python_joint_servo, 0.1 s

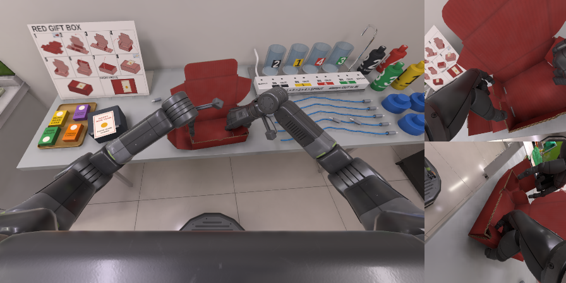R joints 38 28 -44 93 61 -71 -62, 480 -102 881, 33 -10 -94, -7 99 -13, 35, tips 15 11 124, 14 77 125, 6 44 73, -10 40 65, -21 39 58. L joints 40 22 -54 112 11 -101 69, 456 83 945, 2 -3 -100, -97 -25 -1, 51, tips 15 -1 125, 15 -92 125, 6 -44 74, -9 -40 65, -21 -39 60. Torso joints 378. Base. Head 0 58. Camera 60 0 1455, 53 0 -85, 0 -100 0
right.servo_j([0.658, 0.496, -0.771, 1.616, 1.060, -1.247, -1.083])
right.gripper.move(0.035)
right.move_thumb(0.015, 0.011, 0.124)
right.move_index(0.014, 0.077, 0.125)
right.move_middle(0.006, 0.044, 0.073)
right.move_ring(-0.010, 0.040, 0.065)
right.move_little(-0.021, 0.039, 0.058)
left.servo_j([0.700, 0.382, -0.943, 1.952, 0.200, -1.769, 1.210])
left.gripper.move(0.051)
left.move_thumb(0.015, -0.001, 0.125)
left.move_index(0.015, -0.092, 0.125)
left.move_middle(0.006, -0.044, 0.074)
left.move_ring(-0.009, -0.040, 0.065)
left.move_little(-0.021, -0.039, 0.060)
torso.move(0.378)
base.move(0.000, 0.000, 0.000)
head.move(0.000, 1.013)

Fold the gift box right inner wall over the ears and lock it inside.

right.servo_j([0.656, 0.493, -0.782, 1.602, 1.048, -1.250, -1.083])
right.gripper.move(0.033)
right.move_thumb(0.015, 0.014, 0.125)
right.move_index(0.015, 0.079, 0.126)
right.move_middle(0.006, 0.044, 0.072)
right.move_ring(-0.010, 0.040, 0.064)
right.move_little(-0.021, 0.039, 0.059)
left.servo_j([0.690, 0.394, -0.936, 1.957, 0.196, -1.769, 1.217])
left.gripper.move(0.052)
left.move_thumb(0.015, -0.001, 0.124)
left.move_ring(-0.010, -0.040, 0.066)
